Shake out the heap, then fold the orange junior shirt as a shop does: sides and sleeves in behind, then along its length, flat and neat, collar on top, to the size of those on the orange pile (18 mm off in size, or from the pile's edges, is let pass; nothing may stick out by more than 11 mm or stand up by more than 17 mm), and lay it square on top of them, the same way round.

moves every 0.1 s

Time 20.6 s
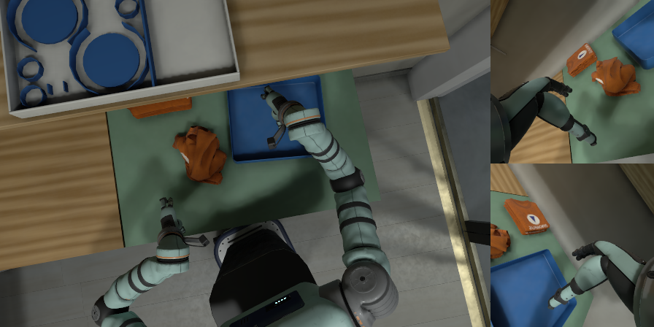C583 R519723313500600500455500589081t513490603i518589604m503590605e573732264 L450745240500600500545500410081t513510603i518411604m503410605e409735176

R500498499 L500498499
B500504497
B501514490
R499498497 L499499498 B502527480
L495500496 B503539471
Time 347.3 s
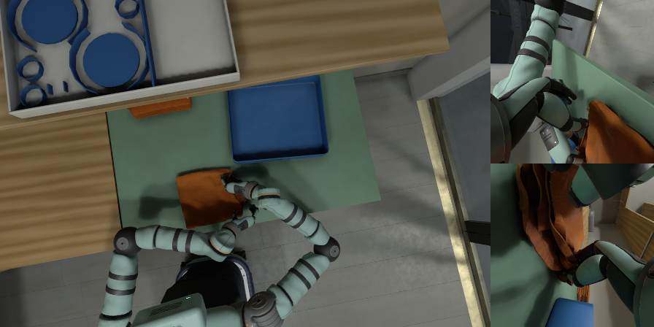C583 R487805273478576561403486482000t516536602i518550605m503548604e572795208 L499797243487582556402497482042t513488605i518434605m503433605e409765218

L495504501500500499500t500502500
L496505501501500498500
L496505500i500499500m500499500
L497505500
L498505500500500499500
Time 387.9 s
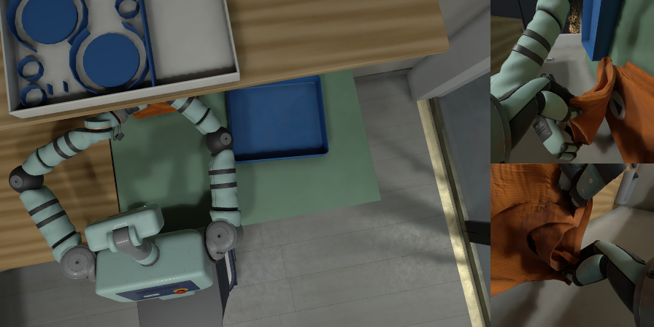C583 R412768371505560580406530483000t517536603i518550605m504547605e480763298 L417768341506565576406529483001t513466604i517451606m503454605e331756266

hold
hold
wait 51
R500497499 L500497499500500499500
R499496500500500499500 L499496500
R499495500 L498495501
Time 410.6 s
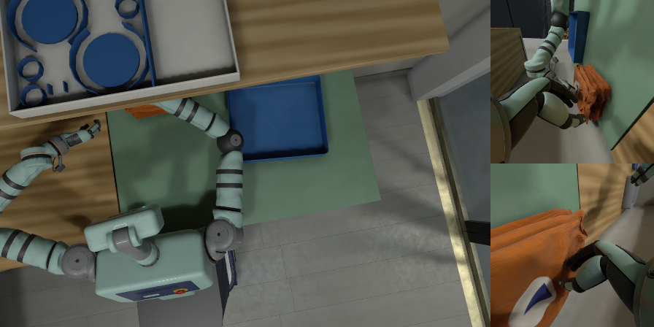C583 R416786355512575565406530483025t513521605i517558605m503558605e489772298 L371773313502573569403519483024t513479605i518442605m503442605e301751225

R504506498 L500498498
hold
hold
hold
hold
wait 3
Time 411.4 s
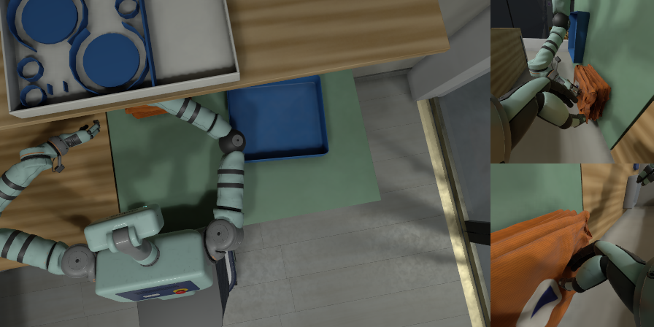C583 R416788354513575565406530483025t513521605i517558605m503558605e490773298 L371773313502573569403519483024t513479605i518442605m503442605e301750225

R500500499
R500501498
R499502497
R498503495
R497502494
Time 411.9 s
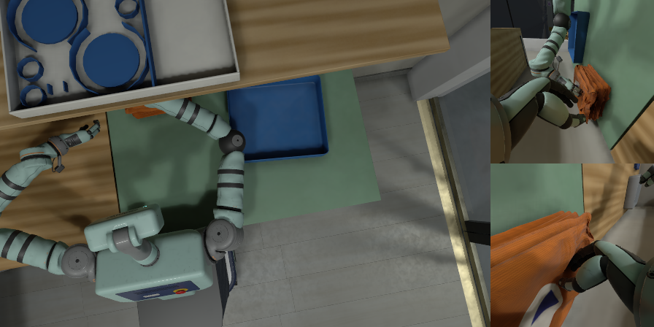C583 R415789353513575565406531483025t513521605i517557605m503558605e490774298 L371773313502573569403519483024t513479605i518442605m503442605e301750225

R496500494501500499500
R496499493i501501500
R495499493
R494499493i501502501
R494499493
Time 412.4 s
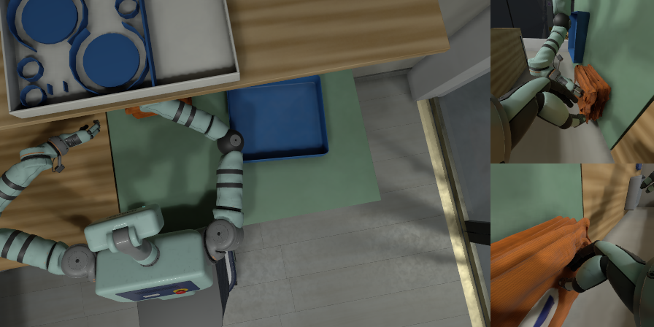C583 R412790350513575565407532483024t513521605i518555605m503558605e489774298 L371773313502573569403519483024t513479605i518442605m503442605e301750225

R494499492i501503501
R494499492i501504501
R494499493
R494499493i500505501
R494499493
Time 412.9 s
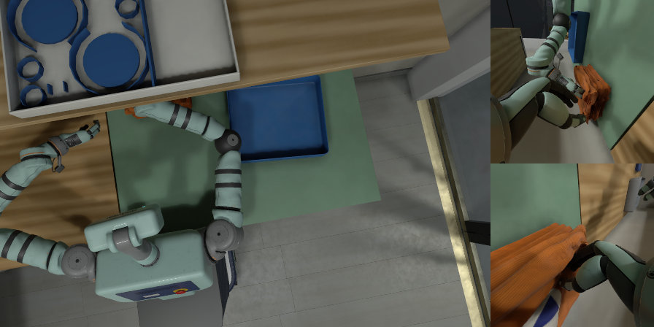C583 R409790347513574565407532483024t513521605i518556605m503558605e487773298 L371773313502573569403519483024t513479605i518442605m503442605e301750225

R494498493
R493498493i500505501
R494499492
R494499492i500505500
R494499493i501505500
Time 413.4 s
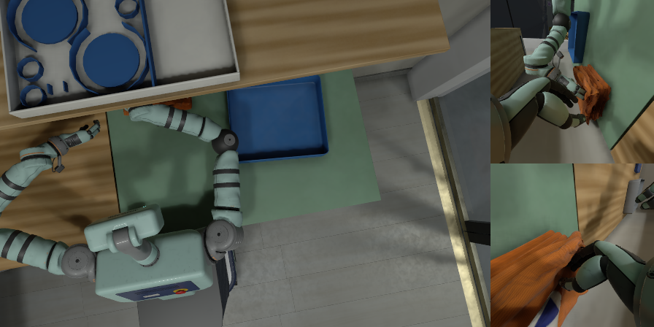C583 R404790343513575565407532483025t513521605i517557605m503558605e484773298 L371773313502573569403519483024t513479605i518442605m503442605e301750225

R495499494
R494498493
R494498492
R494499493
R495499494
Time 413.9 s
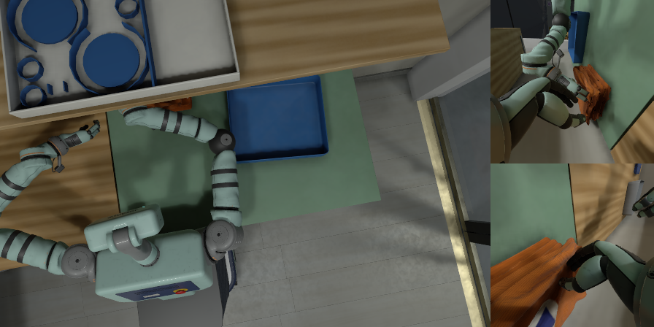C583 R401790340513575565407532483025t513521605i518559605m503558605e482772298 L371773313502573569403519483024t513479605i518442605m503442605e301750225

R495499494
R497499495i500502501
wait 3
Ri501501500
hold
R500498498
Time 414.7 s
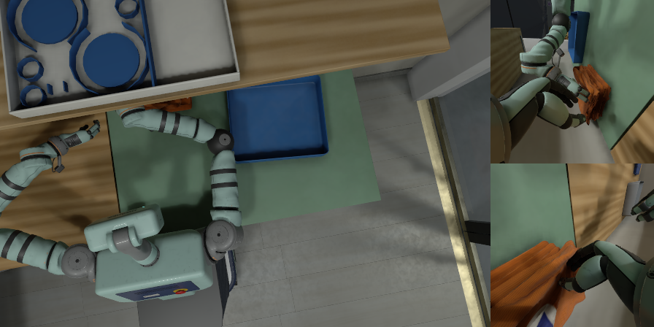C583 R399790339513575565407531483025t513521605i518558605m503558605e481772298 L371773313502573569403519483024t513479605i518442605m503442605e301750225

R497498496
R495497494
R494495493i500501500
R495494494
R497493495
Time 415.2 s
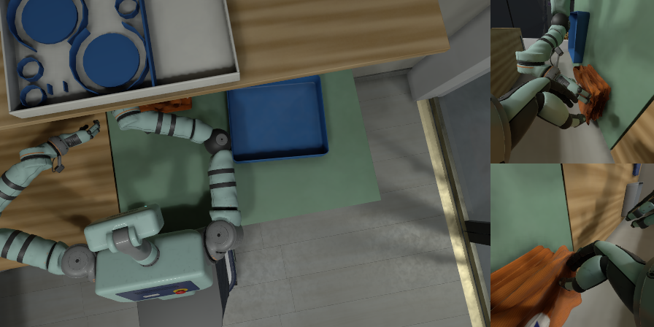C583 R396789336513575565407532483025t513521605i518558605m503558605e478771298 L371773313502573569403519483024t513479605i518442605m503442605e301750225

R498492497
R499491498i499499500
R499489498
R500489498i500499500
R501489498
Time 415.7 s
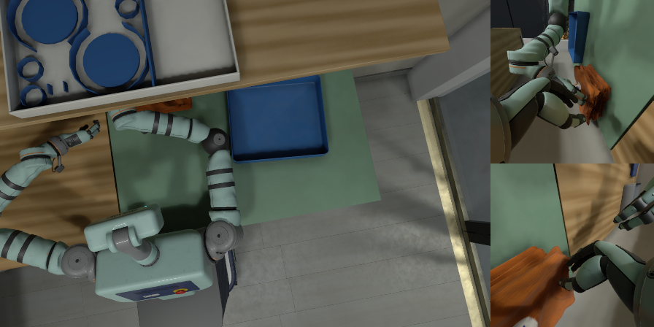C583 R395785335513575565407532483025t513521605i517558605m503558605e476768298 L371773313502573569403519483024t513479605i518442605m503442605e301750225

R501489499
R501490500
R502491500
R502491500
R502490501
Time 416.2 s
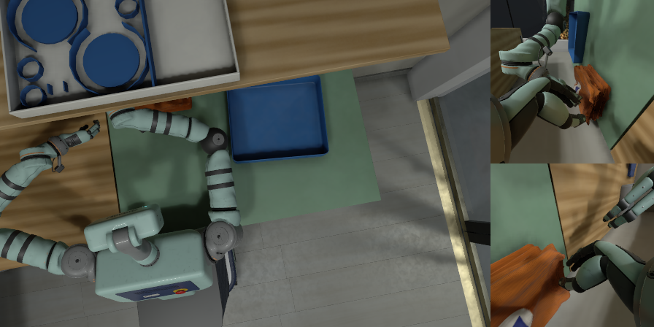C583 R395780336513575565407532483025t513521605i518558605m503558605e476765298 L371773313502573569403519483024t513479605i518442605m503442605e301750225

R503490502
R504491503
R504491503
R504491504
R504491504
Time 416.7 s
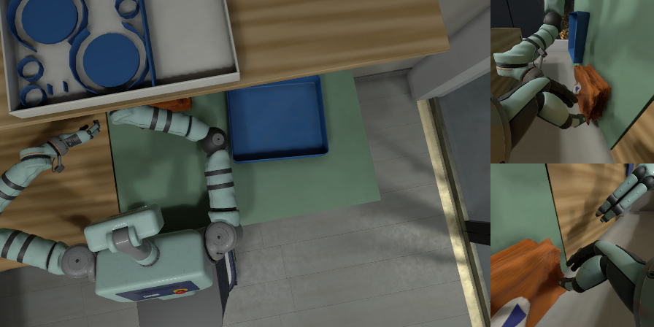C583 R397775338513575565407532483025t513521605i518558605m503558605e476762298 L371773313502573569403519483024t513479605i518442605m503442605e301750225

R505491504
R505492505
R505493505
R505494504
R504495502
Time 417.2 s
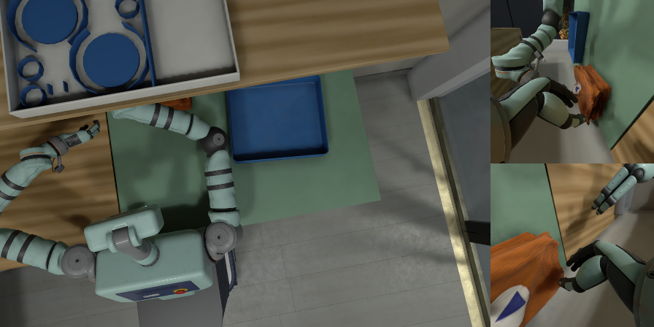C583 R399772341513575565407532483025t513521605i518558605m503558605e476761297 L371773313502573569403519483024t513479605i518442605m503442605e301750225

R503496501
hold
hold
R502498501
R502499504
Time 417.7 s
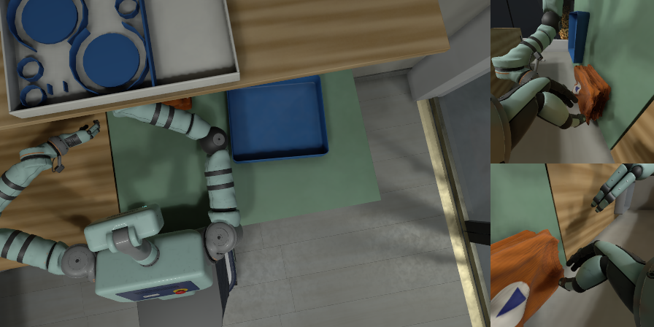C583 R399771342513575565407532483025t513521605i518558605m503558605e476760297 L371773313502573569403519483024t513479605i518442605m503442605e301750225

R503499507501500501500
R504499510
R505500512502499501500
R505501513
R505501513502500500500
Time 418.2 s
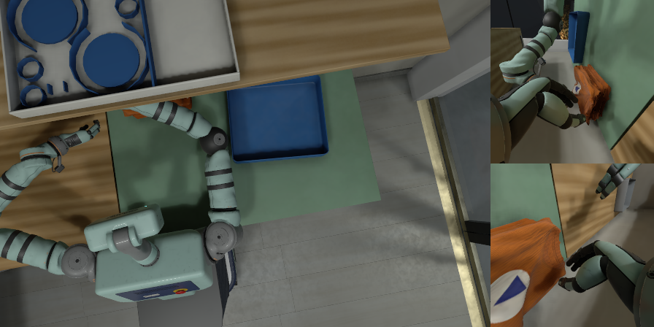C583 R401772349512573567406531483025t513521605i518558605m503558605e476762298 L371773313502573569403519483024t513479605i518442605m503442605e301750225

R504501512502500500500
R504501512502499501500
R504502512502499501500
R504503512502500501500
R504503511503500501500
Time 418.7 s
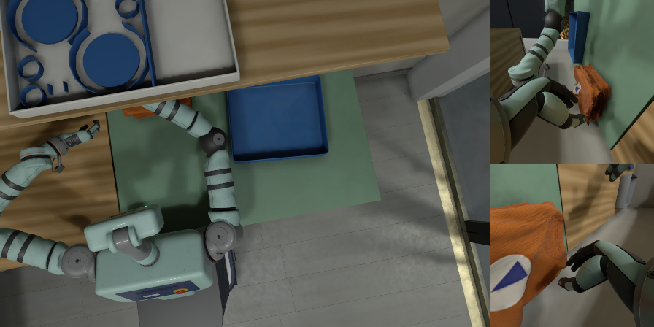C583 R402774356511571569406530483025t513521605i518558605m503558605e475763298 L371773313502573569403519483024t513479605i518442605m503442605e301750225

R504503511
R503503510502499500500
R503503510502499500500
R503504510502499501500
R502505510502500501500
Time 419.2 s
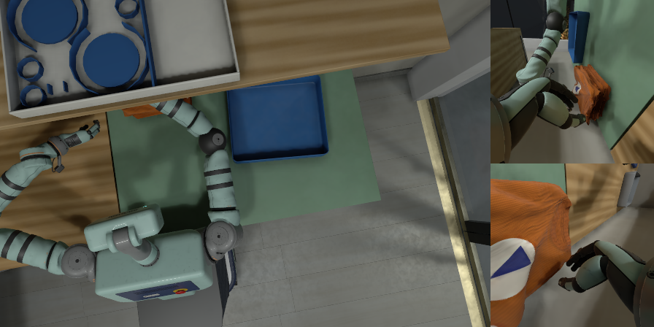C583 R403777363509569572406530483025t513521605i518558605m503558605e475765298 L371773313502573569403519483024t513479605i518442605m503442605e301750225

R502506510502500501500
R502507509502499501500
R502509509502499500500
R502510508502500500500
R502510507502500501500
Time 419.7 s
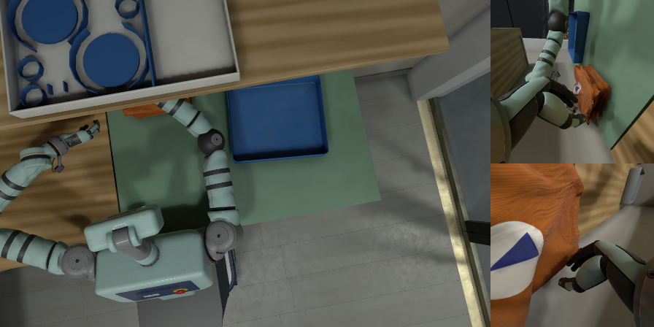C583 R404783369508566575406531483025t513521605i518558605m503558605e473768298 L371773313502573569403519483024t513479605i518442605m503442605e301750225

R501510504
R501511502501499500500
R501511501
R501509500
R501506499
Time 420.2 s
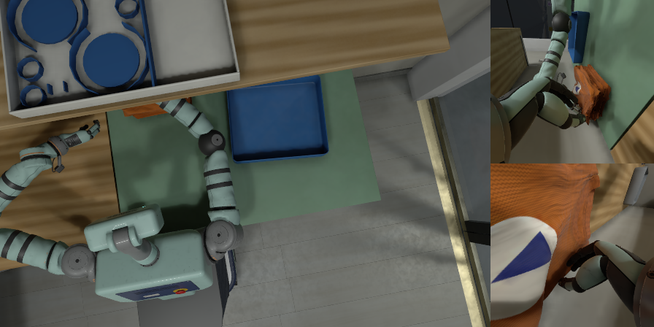C583 R404789371507565575406531483025t513521605i518558605m503558605e473772298 L371773313502573569403519483024t513479605i518442605m503442605e301750225

R501504498
hold
R502500499i500501500
hold
hold
R500499499
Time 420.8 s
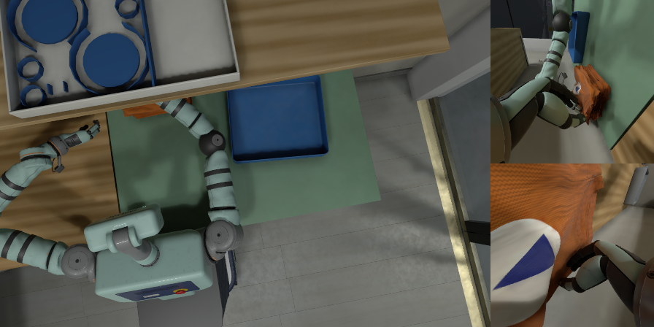C583 R403790371507565575406530483024t513521605i517556605m503558605e474773298 L371773313502573569403519483024t513479605i518442605m503442605e301750225

R499499499i500502501
R498499499
R497498499i500504501
R496498499501501500500
R495499500i501505501
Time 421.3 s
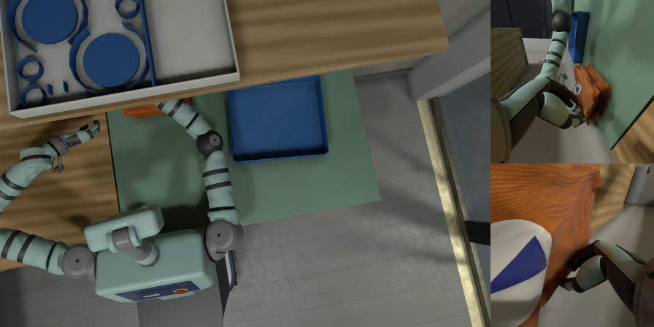C583 R401790371508565576406531484024t513521605i517556605m503558605e471772297 L371773313502573569403519483024t513479605i518442605m503442605e301751225

R494499499
R494499499
R495499500
R496499499i501505500
R497499499
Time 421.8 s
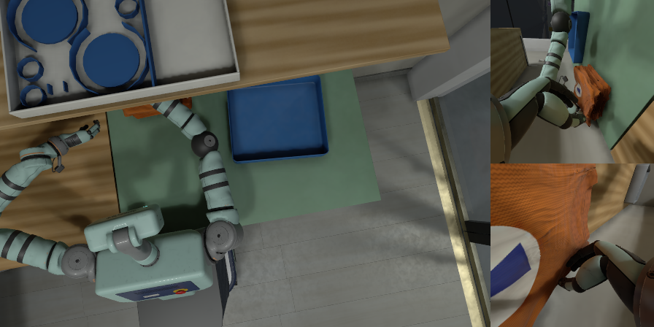C583 R398790372508565576406530484024t513521605i518556605m503558605e467771296 L371773313502573569403519483024t513479605i518442605m503442605e301750225

R498499499
Ri500506501
Ri500506501
hold
Ri500506501
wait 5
R501497499
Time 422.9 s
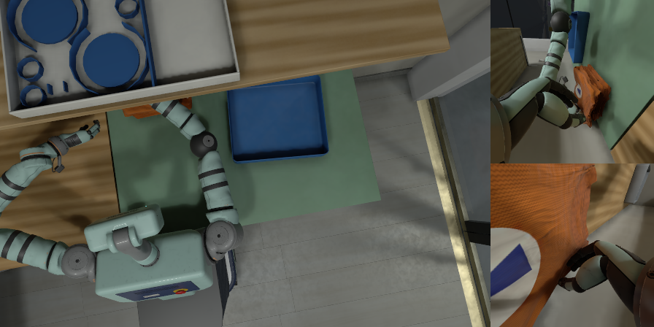C583 R397790372508565576406531484025t513521605i518558605m503558605e467771296 L371773313502573569403519483024t513479605i518442605m503442605e301750225

R501494498i501505501
R501490497500499499500
R502487497i500502501
R502486496i500500501
R504485496i500496500
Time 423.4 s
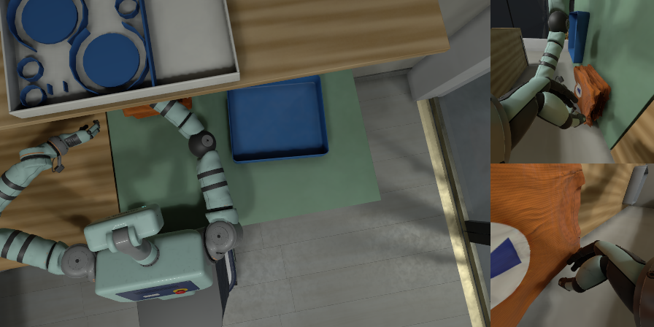C583 R397785371508565576407531483027t513521605i518562607m503558605e466768296 L371773313502573569403519483024t513479605i518442605m503442605e301750225

R507485495i500495499
R509485494
R510485494
R511486493
R512488494
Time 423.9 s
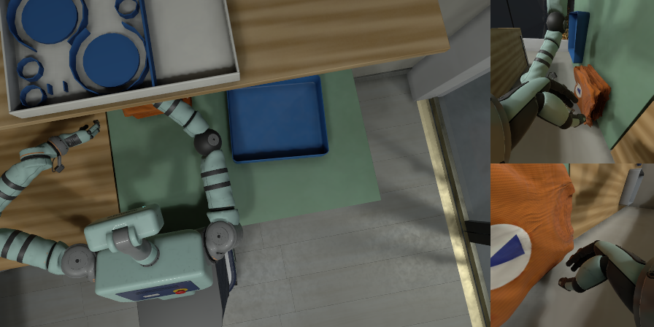C583 R402777368508565576407531483025t513521605i518558606m503558605e471766297 L371773313502573569403519483024t513479605i518442605m503442605e301750225

R512489495
R512490496
R512491497
R513492498
R514492499
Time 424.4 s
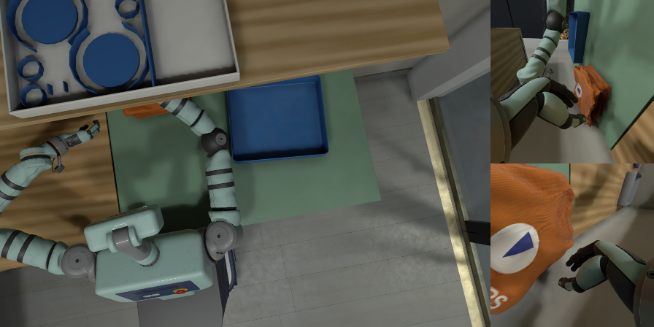C583 R408773367508565576407531483025t513521605i518558606m503558605e476765298 L371773313502573569403519483024t513479605i518442605m503442605e301750225

R515492500
R516493501
R516495501
R513496501
R510496501
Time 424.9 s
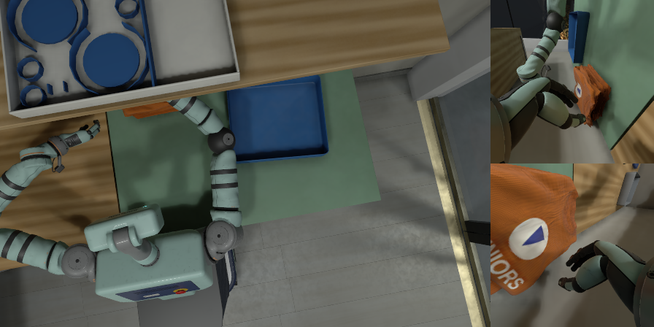C583 R416770368508565576407531483025t513521605i518558606m503558605e482765298 L371773313502573569403519483024t513479605i518442605m503442605e301750225

R507497500
R505498499
hold
hold
hold
R501498499500500501500 L504498500
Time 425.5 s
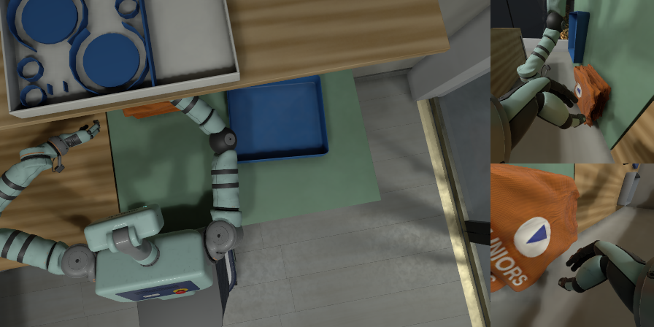C583 R417770369508565576407531483025t513521605i518558606m503558605e483765298 L371773313502573569403519483024t513479605i518442605m503442605e301750225

R502498499 L507498502500500501500
R503499500499500501500 L510499505
R504500501499500502500 L513499507500500501500
R504500501499500503500 L515499507500500502500
R504499500499500503500 L517498508
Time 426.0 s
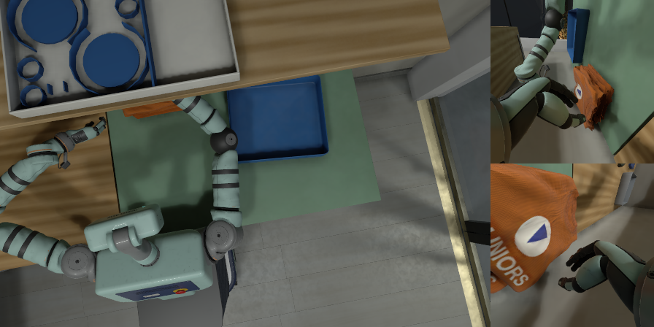C583 R418771369506566575406528482025t513521605i518558606m503558605e484766298 L376773316501573568403517483024t513479605i518442605m503442605e303750231

R504499500500501503500 L518498509500499501500e511498521
R504500501500501503500 L518499508499499502500e512496521
R504501501499500503500 L518499508499500502500
R504500500 L518498508
R504500500499500503500 L518499508500500502500
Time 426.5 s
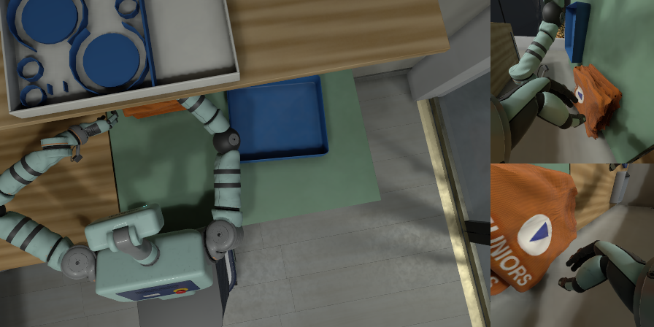C583 R420772370503567574404523483025t513521605i518558606m503558605e486767299 L386773322498574567403514482024t513479605i518442605m503442605e309749242

R503501501499500503500 L518500508
R503501501500500503500 L518500508500500502500
R503501500500500503500 L517500508
R503501500499500503500 L517499508500500501500
R503501500499500503500 L517499507500500502500
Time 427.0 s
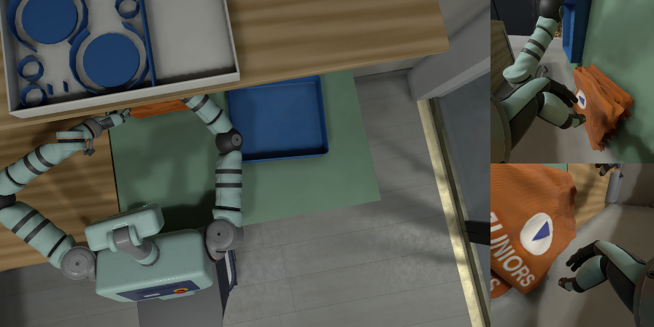C583 R421773371499568573403517482025t513521605i518558606m503558605e488770299 L396774327496574567402511482024t513479605i518442605m503442605e316748251

R503501501 L518500507
R503501501500500502500 L518500508500500501500
R503501500499500503500 L517500507
R503501500499500504500 L518500507501500501500
R502501500500500504500 L519500507
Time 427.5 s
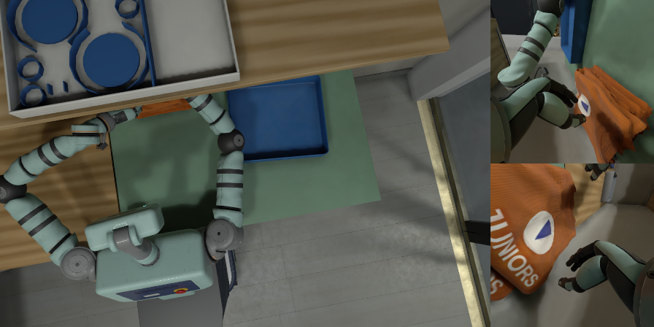C583 R422775373495569572402512482025t513521605i518558606m503558605e489772298 L405775332494574567402508482024t513479605i518442605m503442605e325748259

R502502500500500504500 L520500507e517500513
R502502500499500504500 L521501508e519501514
R503502500499500504500 L521501508e520502514
R502503500499500504500 L520502507
R502502500500500504500 L520502507
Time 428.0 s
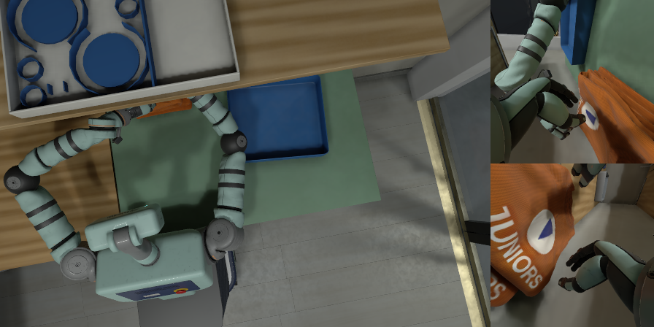C583 R423777373490570571402504482025t513521605i518558606m503558605e491775298 L417776337494574567402508482024t513479605i518442605m503442605e335747265

R502503500500500503500 L519503506
R502503500499500503500 L518503506
R501503500499500504500 L517503506
R501504500499500504500 L516504505
R502505500500500504500 L513504504
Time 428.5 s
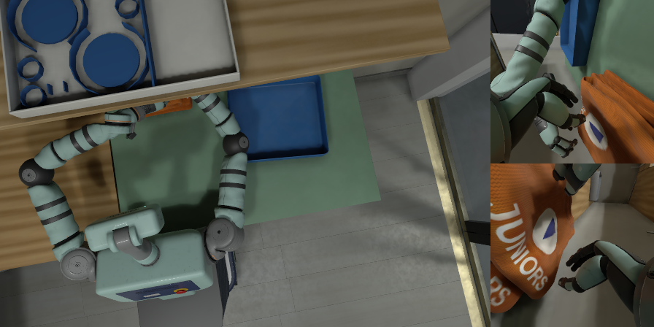C583 R424780374485570570402497482025t513521605i518558606m503558605e493778298 L427779341494574567402508482024t513479605i518442605m503442605e344749271

R502506500500500504500 L510505503
R501507499 L509507503
R500508499500500501500 L507509502
R500511499 L505512502
R500514499 L505515502
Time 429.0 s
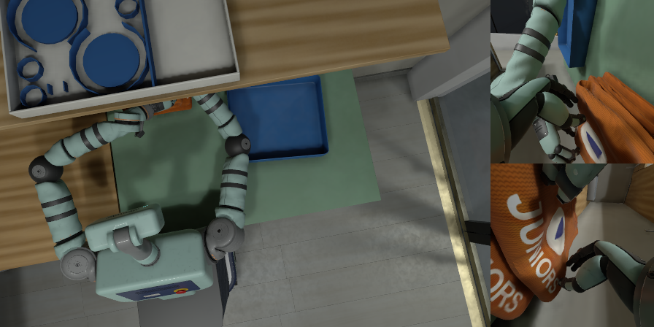C583 R424785375482569570402493482025t513521605i518558606m503558605e495783297 L431784343494574567402508482024t513479605i518442605m503442605e349753273

R500514499 L504517501
R500515499 L502516500
R501515500 L502513500
R502513502 L503509502
R502499502500500500500 L501498502
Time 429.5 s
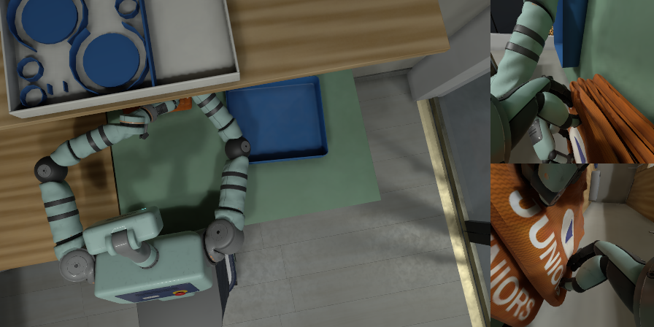C583 R424789374482569571402493482025t513521605i518557605m503558605e495786296 L432792343494574567402509482024t511479604i517443605m503442605e350758274

hold
Lt502500500
hold
hold
R501501501
Re502496501 Li501499501
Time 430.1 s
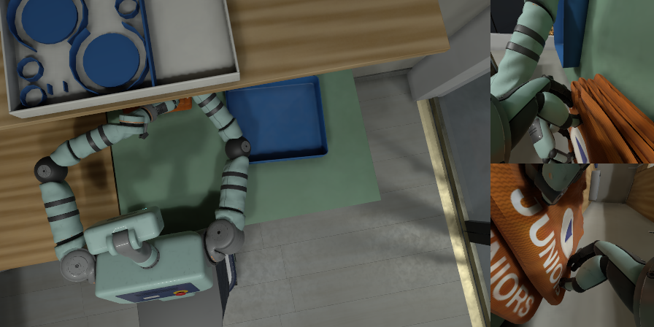C583 R424789375483568571402493482025t513521605i518558605m503558605e495786296 L432791343494574567402508482024t512479604i518443605m503442605e350757274

hold
R502500501e502495500 Lt501500500
hold
hold
hold
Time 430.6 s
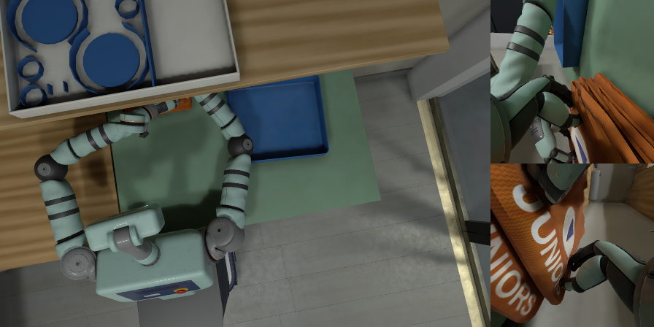C583 R425789376482569571402493482025t513521605i518558605m503558605e497784296 L432791344494574567402508482024t513479604i518443606m503442605e349757274

Li499499500
R500498498
hold
R501500499 L501500499
R501501499 L502500499i500499499
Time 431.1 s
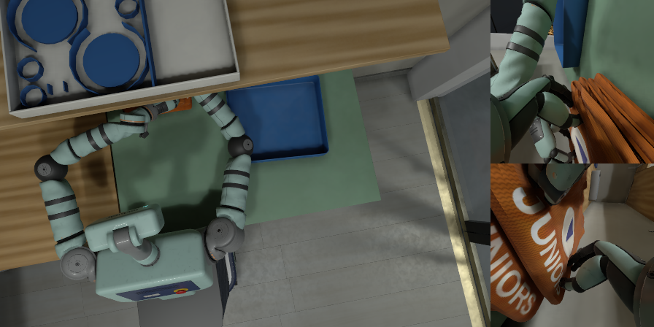C583 R425789375482569571402493482025t513521605i518558605m503558605e497784296 L433791344494574567402508482024t513479604i517443606m503442605e349757274

R502501498 L502501499
R504501498 L503501499
R504502499 L503501499
R504503499 L503501500
R505503499499500500500 L504502500i501499501
